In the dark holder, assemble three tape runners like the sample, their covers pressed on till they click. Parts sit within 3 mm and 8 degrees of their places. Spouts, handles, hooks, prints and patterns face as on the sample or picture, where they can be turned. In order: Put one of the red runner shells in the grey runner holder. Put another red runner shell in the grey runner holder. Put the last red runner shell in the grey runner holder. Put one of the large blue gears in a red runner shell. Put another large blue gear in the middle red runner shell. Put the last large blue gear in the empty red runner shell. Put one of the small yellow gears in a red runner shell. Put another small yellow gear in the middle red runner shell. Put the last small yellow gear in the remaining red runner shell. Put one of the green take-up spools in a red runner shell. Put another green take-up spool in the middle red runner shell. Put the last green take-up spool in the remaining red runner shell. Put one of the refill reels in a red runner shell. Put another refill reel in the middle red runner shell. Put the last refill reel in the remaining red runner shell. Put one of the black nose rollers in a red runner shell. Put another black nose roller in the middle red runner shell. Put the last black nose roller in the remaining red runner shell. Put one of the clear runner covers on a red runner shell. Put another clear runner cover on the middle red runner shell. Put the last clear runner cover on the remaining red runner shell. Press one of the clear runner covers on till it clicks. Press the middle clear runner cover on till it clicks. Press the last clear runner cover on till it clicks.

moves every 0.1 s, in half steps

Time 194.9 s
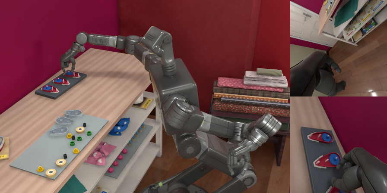C531 R382763767499600500405500470012t515528624i515566625m506545572r490542564l479538559e480722772 L589757537496591459600500491012t515473624i516435626m507456574r490460566l479461559e605761607

R525500383499500499500
R525500383m500499501r500499501
R525498383m500499501
R525498383r500499501
R525498383
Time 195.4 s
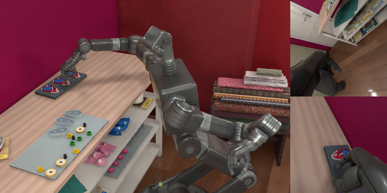C531 R388763737500600500405500470012t515528624i515566625m506544574r490541565l479539559e483723774 L589757537496591459600500491012t515473624i516435626m507456574r490460566l479461559e605761607

R523500384e483492492
R523500384e474490487
R525498383e465490482
R526500384
R525498385
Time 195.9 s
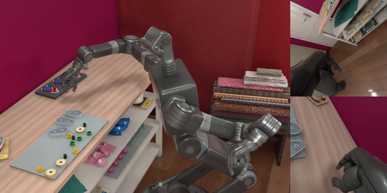C531 R395763708500600500405500470012t515528624i515566625m506544574r490540566l479539559e476721770 L589757537496591459600500491012t515473624i516435626m507456574r490460566l479461559e605761607

R525498383
R525500383
R523500384
R523498384e436486445
R525498385e436480437
